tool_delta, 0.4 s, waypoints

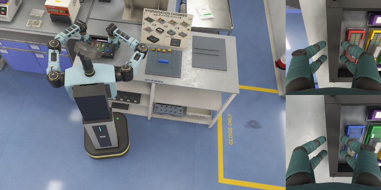R -205 1614 1360, 1 100 1, -99 1 14, 30, tips 19 -23 131, 19 23 131, -19 23 131, -19 -23 131. L -449 1615 1394, 1 100 1, 99 -1 -14, 31, tips 19 24 131, 19 -23 131, -19 -24 131, -19 24 131. Base. Camera 1660, 2 88 48, 100 -3 0

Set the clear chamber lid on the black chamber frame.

R500498466500500497499t500501500i500499500m500499500r500501500 L498499462500500500489t500495498i500507498m500507498r500493498 B500500500
